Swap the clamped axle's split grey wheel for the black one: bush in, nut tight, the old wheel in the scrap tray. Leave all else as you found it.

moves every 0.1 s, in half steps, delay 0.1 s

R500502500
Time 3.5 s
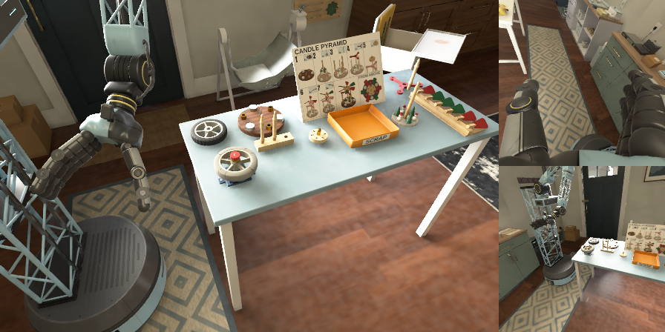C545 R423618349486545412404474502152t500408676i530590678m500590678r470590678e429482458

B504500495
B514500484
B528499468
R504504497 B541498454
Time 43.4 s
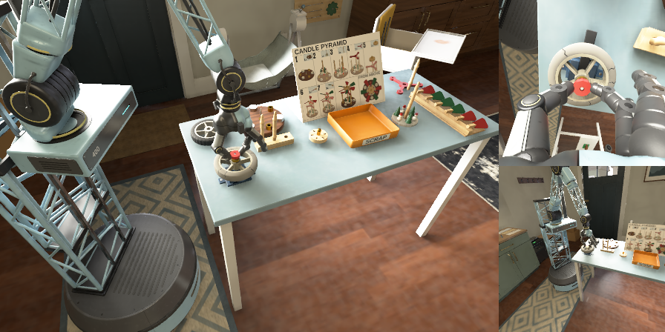C545 R485676441501600500581500559027t500474676i530596676m500524678r470596676e432504429

R500502500501388502500
R501500502500388500500
R500500500500388500500
R500502500501390502500
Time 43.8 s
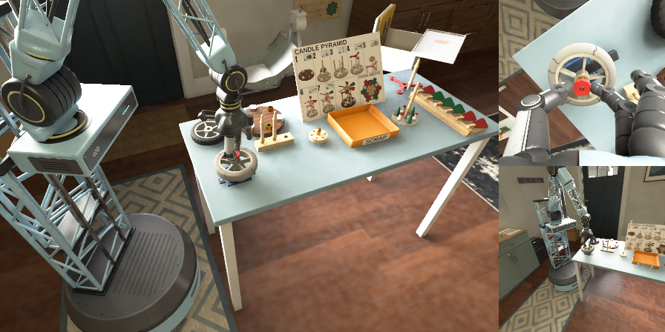C545 R485675441501600500510500600027t500474676i530594676m500524678r470594676e433506418

R500502500501392502500
R500500500500394500500
R498502501500394500500
R500502500500396500500
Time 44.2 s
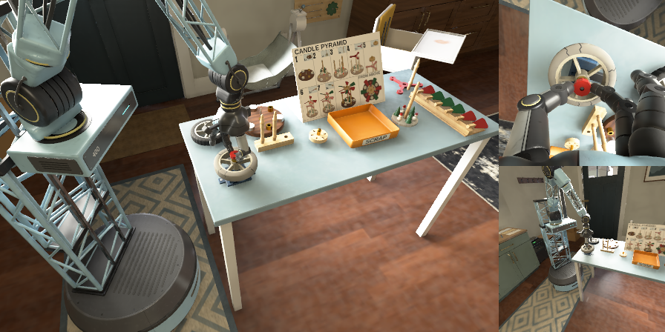C545 R485675441500600500435500576027t500474676i530594676m500524678r470594676e434508407

R500502500502398499500
R500502500500400500500
R500502500500402500500
R500502500501402502500
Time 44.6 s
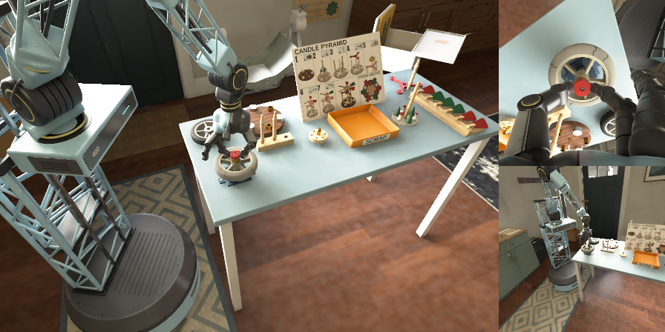C545 R485675441500600500400500509027t500474676i530594676m500524678r470594676e435512395

R500500500500410500500
R500498500500446500500t500518493m500472489
R498496501
hold
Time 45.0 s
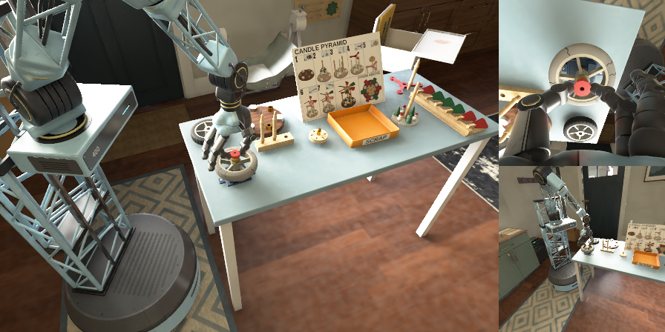C545 R485675441500600500409500458027t500474676i530594676m500524678r470594676e436517386

R500500500
hold
hold
R500492500500524500500
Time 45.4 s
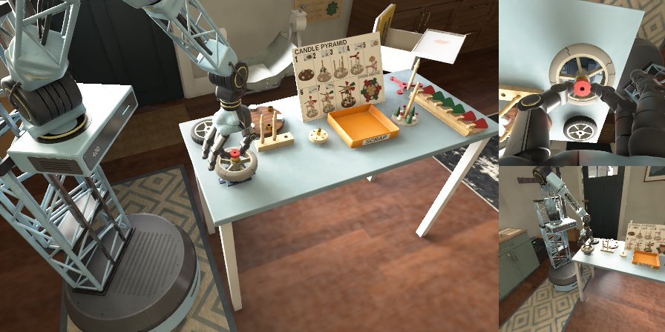C545 R485674441500600500409500459027t500474675i530594676m500525678r470594676e436517386

R500482500500550500500
R511468499500572500500
R525462495500586500500
R552472490500592500500
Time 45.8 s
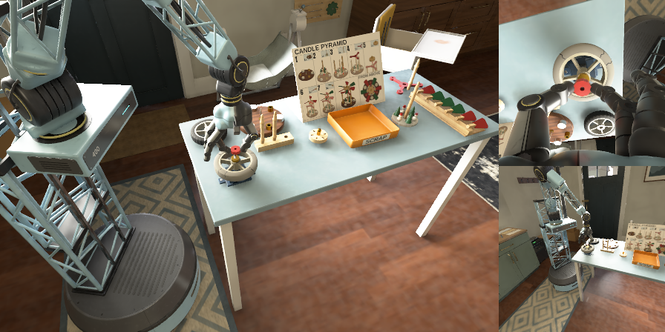C545 R486669441500600500400500499027t500475675i530594676m500525678r470594676e432512390

R573490487500592500500
R584512486500592500500
R584530486499592498500
R576548488499592498500
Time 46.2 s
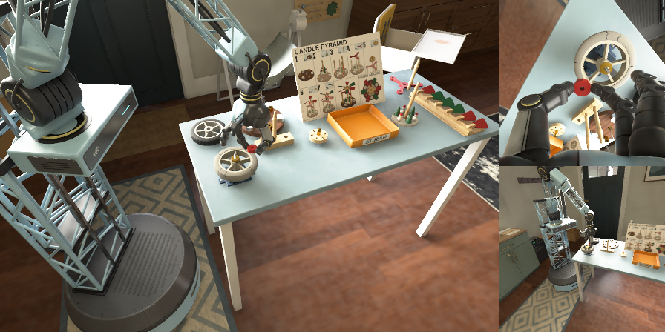C545 R502668438500600500423499563027t500475675i530594676m500525678r470594676e435512397

R568560490499592498500
R554570491499592498500
R540576494499592498500
R526576497499588498500
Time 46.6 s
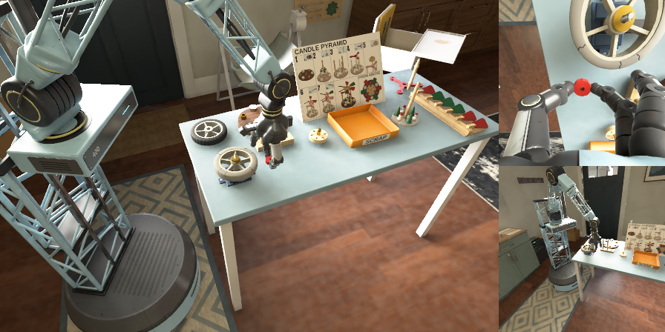C545 R515681436500600500481499598027t500475675i530594676m500525678r470594676e448520405

R514570497499580498500
R504564498499554498500
R500556500499524498500
R498542501499506498500
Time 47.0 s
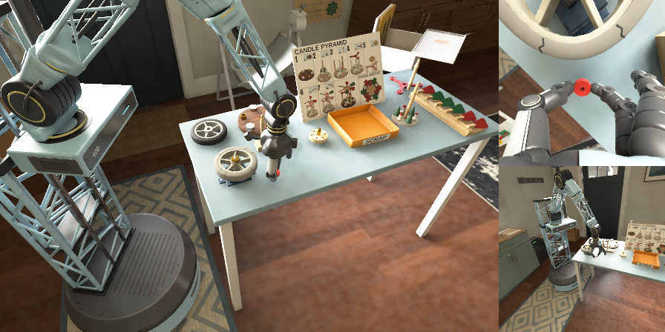C545 R518695436500600500530500595027t500475675i530594676m500525678r470594676e458528414

R499526498500502500500t500514495m500478492
R498512501500500500500t500505499m500492498
Rt500499500m500500501
R498502501m500501500
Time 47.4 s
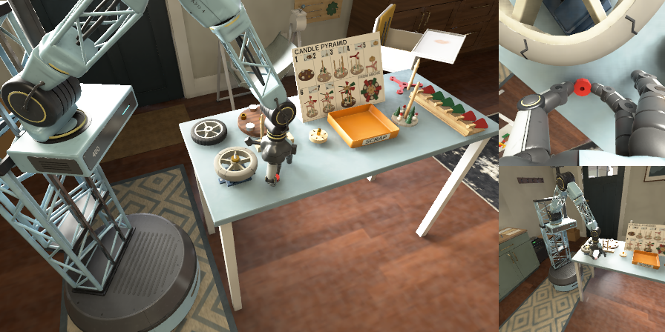C545 R518699436500600500532500595027t500474676i530594676m500525678r470594676e461532415

R498502501500500500500
Rt500500499m500501499
R500502500t500498500i500504498m500503500r500504498
R500492500t500494500i500512494m500506500r500512494
R500482500t500493500i500516491m500506500r500516491
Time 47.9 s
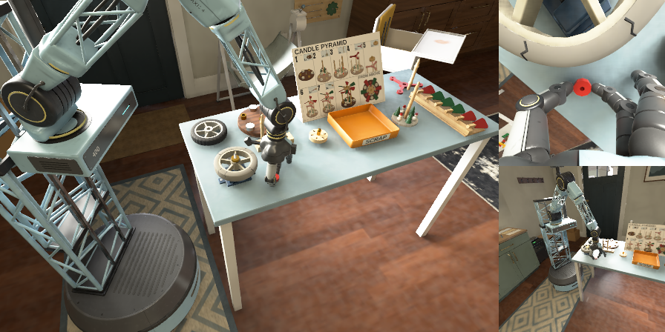C545 R518699436500600500532500595032t500472676i530595676m500527678r470595676e461532416

R500484500t500496500i500521488m500503500r500521488
Ri500514491r500514491
Ri500511492r500511492
Ri500508494r500508494
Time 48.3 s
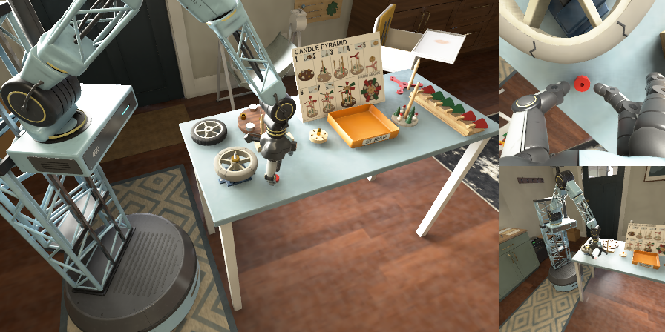C545 R518696436500600500532500595043t500466676i530614665m500532678r470614665e459530415

R497498499500504500500
R497480499500522500500i500504497r500504497
R498458501500544500500
R494432501500566500500
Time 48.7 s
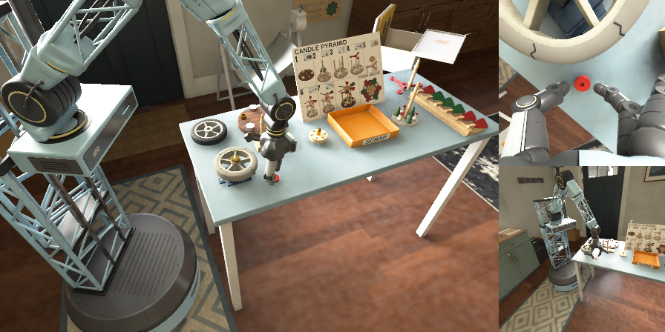C545 R518695436500600500538500592042t500466676i530624657m500532678r470624657e458529416

R485416502500582500500
R471412505500590500500
R456418508498592501500
R440432510498590501500
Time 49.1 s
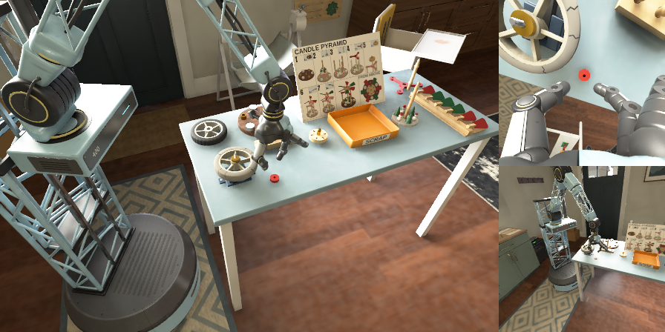C545 R514678436501600501582499557042t500466676i530625657m500532678r470625657e447516423

R425446514501590502500
R414466513501590502500
R411486513499588503500
R418512513499580503500
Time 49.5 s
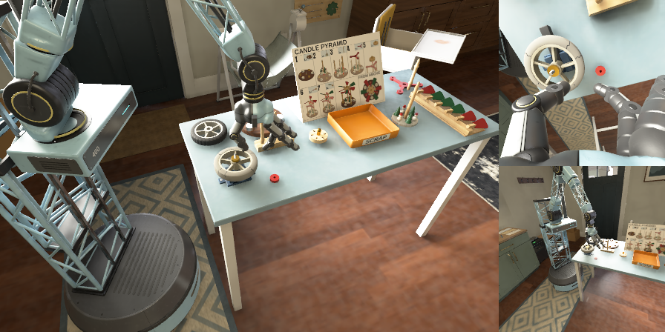C545 R499666439501600501600499492042t500466676i530625657m500532678r470625657e431504433

R433532512500570500500
R460540506500544500500
R486538503499518503500
R498524501
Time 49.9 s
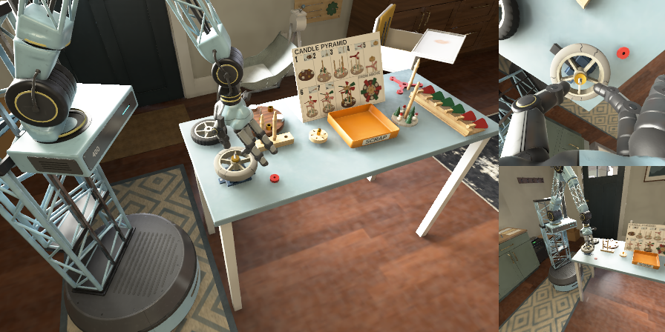C545 R485670441501600500584499445042t500466676i530625657m500532678r470625657e426502440

hold
hold
hold
R500512500
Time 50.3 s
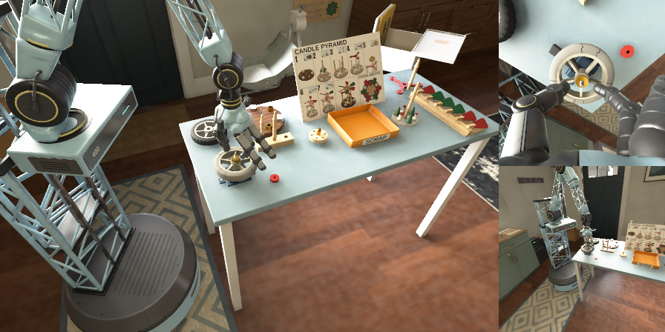C545 R485673441500600500583500444042t500466676i530625657m500532678r470625657e429503441

R500520500
R497528499
R497530499
R499524498
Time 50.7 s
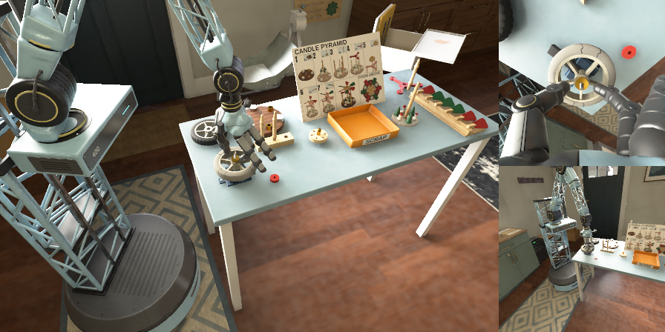C545 R485675441500600500583500444042t500466676i530625657m500532678r470625657e432505441

R500516500t500501500m500498500
Rt500505500m500494500
Rt500508500m500491500
Rt500511500m500489500
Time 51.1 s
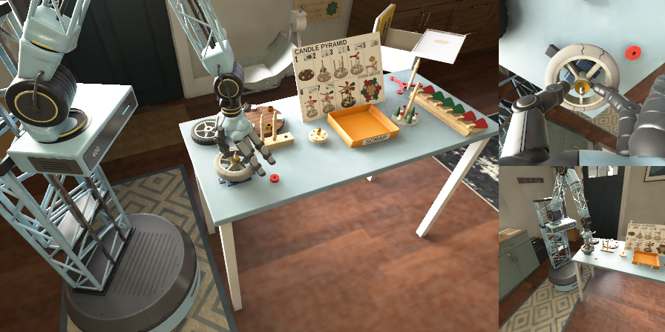C545 R485680441500600500583500444039t500467676i530625657m500530678r470625657e435507441

Rt500502500m500496499
Rt500505498i500497502m500490496r500497502
Ri500496504r500496504
Rt500507498i500496504m500489497r500496504
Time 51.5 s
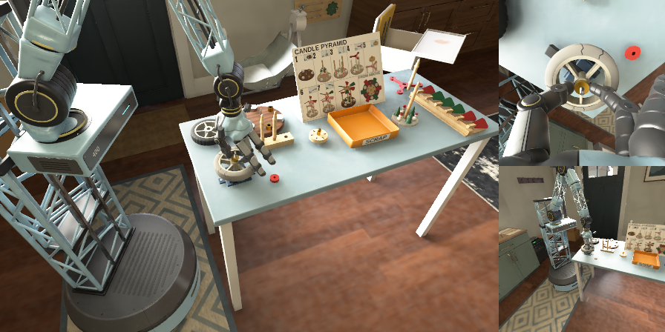C545 R485680441500600500583500444025t500474676i530624658m500523678r470624658e435507441

Rt500507498i500493505m500489497r500493506
R500494500t500508498i500496503m500488497r500496503
R500486500i500498502m500487496
R499470498t500508498m500486496r500501499
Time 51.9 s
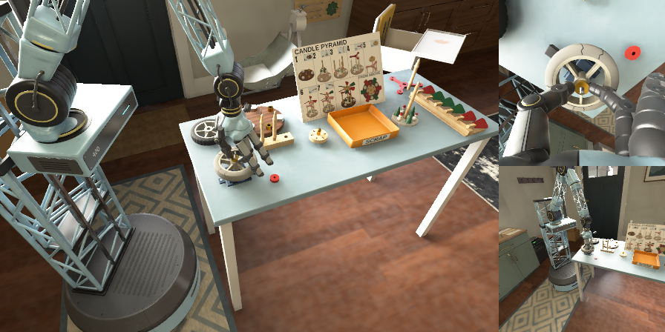C545 R485679441500600500583500444023t500476675i530614666m500522677r470616665e434507441

R497456499t500509498i500503498m500485495r500502498
R500444500t500510497m500484494r500502498
R500442500500500500500t500512496i500499501m500482493r500502498
R500452500
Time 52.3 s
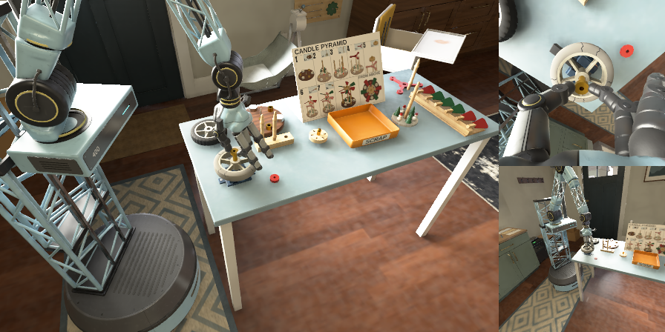C545 R485672441500600500583500444022t500476675i530617664m500521678r470612667e426502441

R500464500t500513495i500498501m500480492r500504497
R500480500t500514495i500498501m500479492r500504497
Ri500498501m500478491
Rt500515495i500495504m500476491r500503498
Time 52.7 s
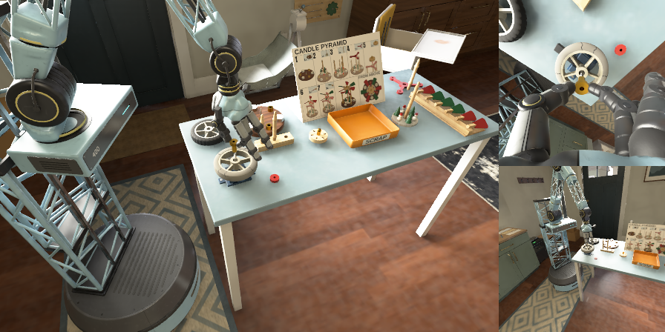C545 R485662441500600500583500444021t500476675i530613666m500521678r470609669e419498440

Ri500493504m500475490r500502498
R499502503500502500500t500516494m500474489r500502499
R488498520501510497500t500517494i500500499m500473489
R476494539499520494500t500518493i500505496m500472488r500496503
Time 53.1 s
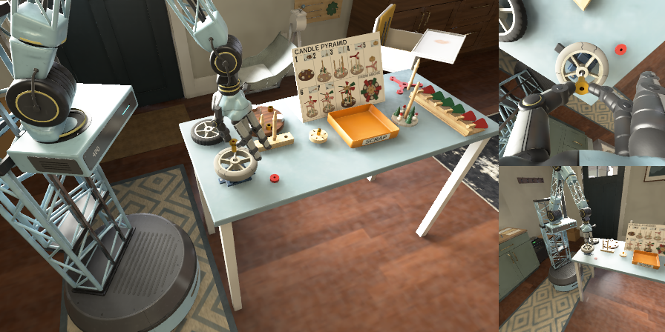C545 R485662441500600500583500444021t500477675i530608670m500521678r470610669e419498440

R466494555498526492500i500507495m500471487r500496502e460484522
R463498561498530492500
R463504561500530491500t500519492i500505497m500469486r500499500
R463506561501528493500
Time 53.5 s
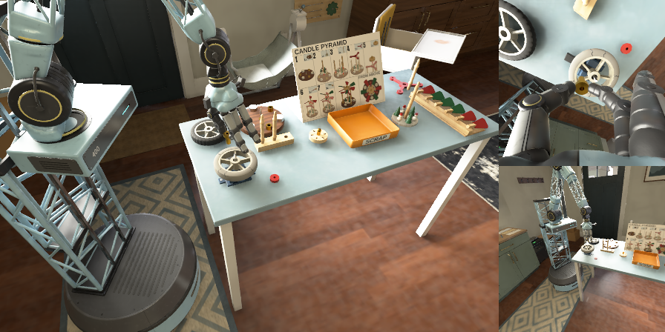C545 R478661452505600499571496429021t500477675i530603673m500521678r470605672e412495445

R466508558501528493500
R468508554502528492500
R467510552502526492500
R468512550501524493500
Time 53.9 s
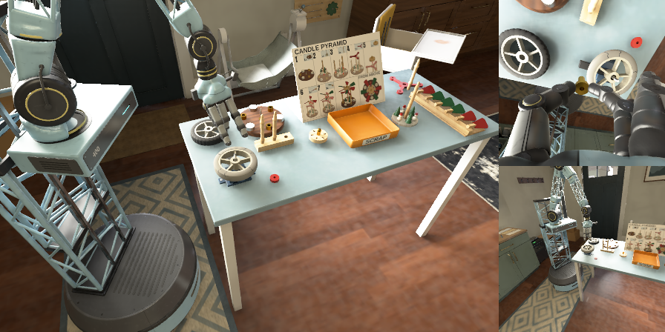C545 R471662464510599498554492416021t500477675i530608670m500521678r470602674e406494454

R472512549501522493500
R471514548502522492500
R471516546502524492500
R471516546503524494500
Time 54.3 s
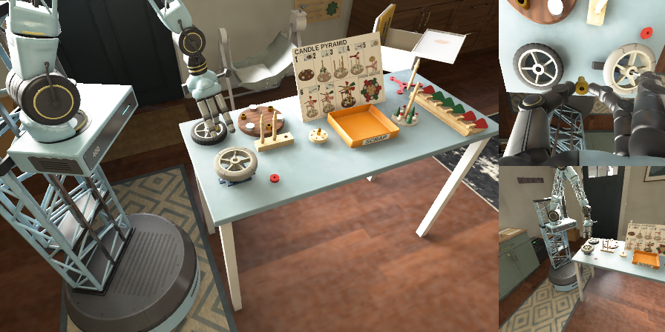C545 R465664475516599496537491408021t500477675i530608670m500521678r470602674e400495463

R471516548503522494500
R471518548502524492500
R470520549504524491500e465514556
R469522551504524491500e464516554
